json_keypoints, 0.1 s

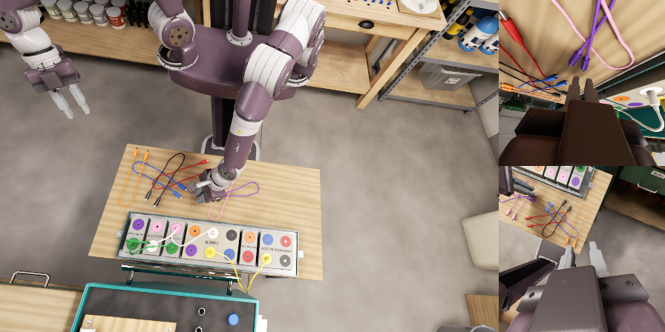R 328 -401 287, 38 25 -89, 52 -85 -2, 30. L 460 -72 48, 18 -43 -89, 92 39 0, 12. Base. Camera 706 28 873, -42 6 -90, -8 99 11
{"right": {"points": [283.2, -430.4, 394.8, 315.0, -379.4, 287.9, 341.4, -422.4, 287.1]}, "left": {"points": [437.7, -20.5, 153.9, 474.5, -65.4, 47.6, 444.6, -78.1, 47.6]}, "base": [0.0, 0.0, 0.000]}

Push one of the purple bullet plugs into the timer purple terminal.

{"right": {"points": [283.2, -429.4, 395.1, 315.2, -378.4, 288.2, 341.5, -421.4, 287.5]}, "left": {"points": [451.3, -46.2, 153.9, 481.8, -76.6, 40.7, 451.8, -88.9, 40.5]}}
